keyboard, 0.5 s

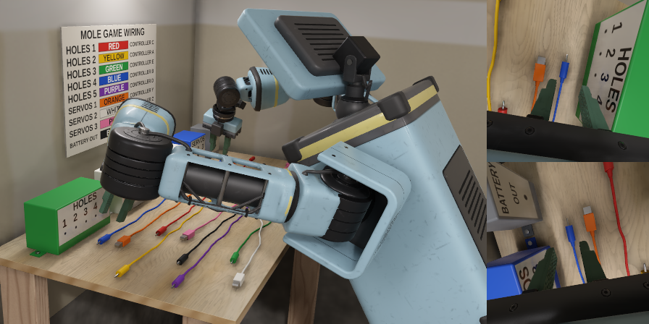R -50 446 1570, -8 93 35, 91 21 -35, 34. L -252 446 1024, -34 92 -18, -90 -26 35, 34. Base. Camera 506, 2 30 96, 100 -6 0

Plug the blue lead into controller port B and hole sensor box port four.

R> d1 f11 w5 x11 L> d1 f10 s1 q1 l1 x11
